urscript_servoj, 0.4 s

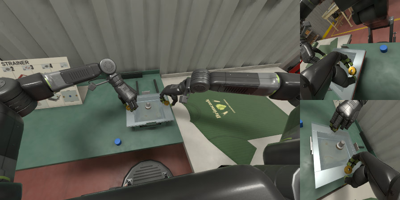R joints 98 62 -107 124 73 -44 22, 407 -169 108, 0 -1 -100, 69 72 -1, 33, tips 15 23 124, 24 72 125, 6 70 125, -10 41 62, -22 40 55. L joints 90 28 -96 85 126 -76 -83, 411 50 108, 0 0 -100, 69 72 0, 34, tips 15 -23 124, 23 -71 125, 6 -71 125, -10 -42 64, -22 -40 58. Torso joints 329. Base. Head -9 49. Camera 77 -13 556, 63 -10 -77, -16 -99 0
servoj([1.7054, 1.0800, -1.8683, 2.1572, 1.2727, -0.7740, 0.3869]) # right
rq_move(167) # right
set_thumb([0.015, 0.023, 0.124]) # right
set_index([0.024, 0.072, 0.125]) # right
set_middle([0.006, 0.070, 0.125]) # right
set_ring([-0.010, 0.041, 0.062]) # right
set_little([-0.022, 0.040, 0.055]) # right
servoj([1.5663, 0.4837, -1.6794, 1.4856, 2.2050, -1.3328, -1.4507]) # left
rq_move(166) # left
set_thumb([0.015, -0.023, 0.124]) # left
set_index([0.023, -0.071, 0.125]) # left
set_middle([0.006, -0.071, 0.125]) # left
set_ring([-0.010, -0.042, 0.064]) # left
set_little([-0.022, -0.040, 0.058]) # left
set_torso([0.329])
set_base([0.000, 0.000, 0.0000])
set_head([-0.1573, 0.8636])

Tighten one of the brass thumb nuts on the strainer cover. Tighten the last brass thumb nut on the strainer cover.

servoj([1.6078, 1.0205, -1.7483, 1.9061, 1.9394, -0.8834, -0.7199]) # right
rq_move(169) # right
set_index([0.024, 0.071, 0.125]) # right
set_ring([-0.010, 0.040, 0.064]) # right
set_little([-0.021, 0.040, 0.057]) # right
servoj([1.6573, 0.6535, -1.8088, 1.7657, 2.0449, -0.8708, -0.8178]) # left
set_ring([-0.010, -0.041, 0.065]) # left
set_little([-0.021, -0.039, 0.060]) # left
set_torso([0.331])
set_base([0.000, 0.000, -0.0002])
